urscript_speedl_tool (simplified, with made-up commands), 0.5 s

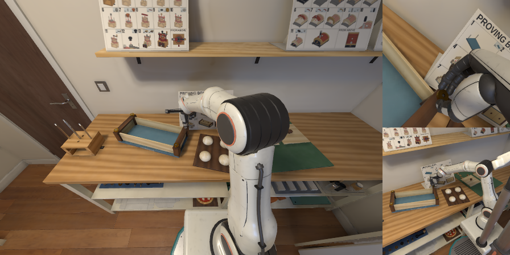R -40 605 659, 0 100 0, -5 0 100, 20, tips 22 45 176, 34 87 178, 9 86 177, -14 58 83, -30 58 75. Base. Head 0 44. Camera 1615, 0 70 72, 100 0 0

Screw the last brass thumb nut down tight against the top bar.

speedl(in_tool([0.001, -0.002, 0.002, 0.01, 0.00, 0.26]), a=5)
rq_move(247)
set_thumb([0.001, 0.011, -0.003])
set_index([-0.002, -0.006, -0.002])
set_middle([0.000, -0.006, -0.002])
set_ring([0.000, 0.004, -0.004])
set_little([-0.001, 0.002, -0.004])
set_base([0.000, 0.000, 0.000])
set_head([0.00, 0.00])
